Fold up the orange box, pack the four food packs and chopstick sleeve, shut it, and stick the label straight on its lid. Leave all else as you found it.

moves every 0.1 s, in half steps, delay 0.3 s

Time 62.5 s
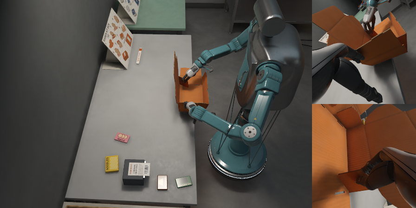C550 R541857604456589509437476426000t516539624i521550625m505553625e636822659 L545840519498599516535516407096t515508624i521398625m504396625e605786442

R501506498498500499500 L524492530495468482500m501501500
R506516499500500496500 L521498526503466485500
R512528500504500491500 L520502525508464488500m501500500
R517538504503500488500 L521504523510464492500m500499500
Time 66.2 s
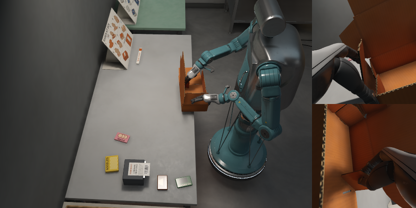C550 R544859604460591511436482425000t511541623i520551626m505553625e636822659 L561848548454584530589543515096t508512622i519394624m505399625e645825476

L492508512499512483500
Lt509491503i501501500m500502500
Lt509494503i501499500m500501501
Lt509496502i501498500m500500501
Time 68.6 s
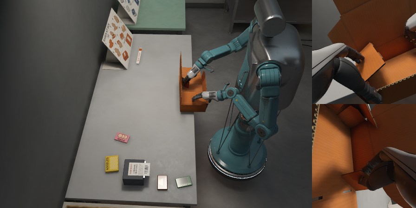C550 R544860604460591511436482425000t511541623i520551626m505553625e636822659 L564850554468589532595531508096t514510624i521398625m504398625e642827480

L498510503
Lm500501501
hold
Lm500502501
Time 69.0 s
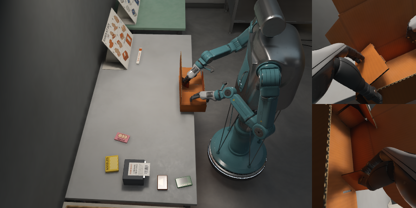C550 R544860604460591511436482425000t511541623i520551626m505554625e636822659 L561849554471590532596528508096t515509624i521398625m504397625e639828480

R504528500 L499508502500504496500
R502520501502500494500 L500508500499506494500t501498501
R497512501500500496500
R496504500500500500500 Li500501500
R494502501 L500514500500502496500m500503501
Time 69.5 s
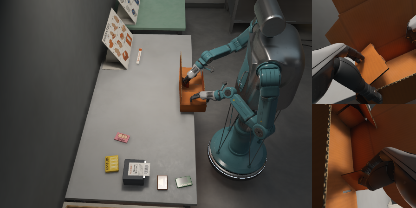C550 R544860604461591512436482425000t511541623i520551626m505554626e636822659 L561849554471590533596528507096t515509624i522398625m504396625e639828480

L503524499t500499500i499500500
L506530499500502493500t499499500m499504501
L507530500
L507524500t499500500m499506501
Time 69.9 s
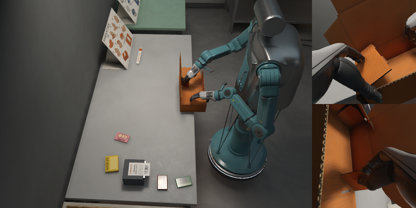C550 R543859604461591512436482425000t512540623i520551626m505554626e635822658 L561850554472590533596527506095t516508624i522399625m505396625e639828479

Lt500501500m498508502
L500512500495502492500m498510502
L496498502489504491500t500501500m497512503
L493490500486510489500m497513502
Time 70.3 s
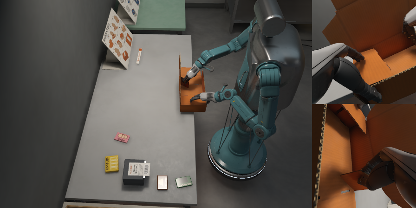C550 R543859605461591512436482425000t512540623i520551626m505554626e635822658 L562853554472590533596528505096t515507624i521398625m506392624e640827479

L493490496484518487500e444494483
L492492490483526486500m499509501
L492494487481530485500
L492494487482532484500m500504500
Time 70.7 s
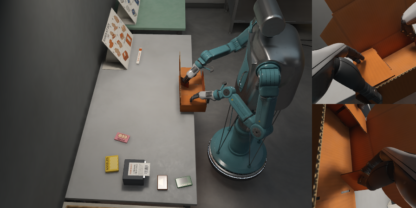C550 R543859604461591512436482425000t512540623i520551626m505554626e635822658 L561851554477593527597525499096t515509624i521398625m503399626e637828480

L490496489482532484500m500502500
L490496489481532485500t499498500m501500500
L492496490481532485500t500499500m501498500
L492496490481532485500m501496500
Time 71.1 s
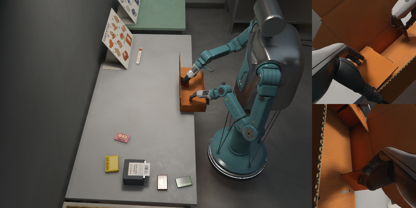C550 R543859604461591512436482425000t512540623i520551626m505554626e635822658 L561849551488597519596516479094t515510624i521398625m503403626e624825474

L490496489483530486500m501495500
L491498492488522490500m501494500
L495500497494512494500m501494500
Lm500493499
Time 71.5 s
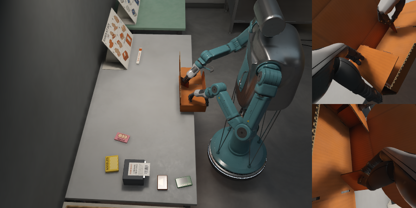C550 R543859604461591512436482425000t512540623i520551626m505554626e635822658 L559848548502600505589500454092t515508624i521398625m504404626e611820471

Rt505525488i498479490
Lm500495499
Lm500497500
hold
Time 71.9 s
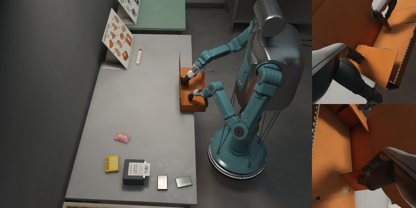C550 R543859604461591512436482425000t512540623i520551626m505554626e635822658 L559847547506600500584495447094t515508624i521398625m505400625e607818470

L497502498498506499500t500493500i500506500m499506500
L489502495500520500500t500488500i500512500m499512500
L484502495500534500500t500487500i500512500m500513500
L483504494499538502500t500489500i501511500m500513501
L482504495501540503500i501506500m500506500
